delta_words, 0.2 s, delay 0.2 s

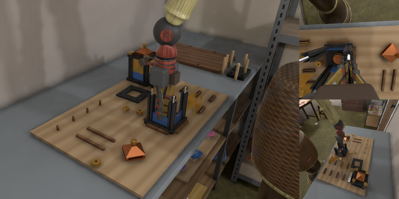R 60 482 739, 0 100 0, -55 0 -83, 2. Camera 546, 2 50 87, 100 -5 0

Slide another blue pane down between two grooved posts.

R down 1 tipaway 0 open 15
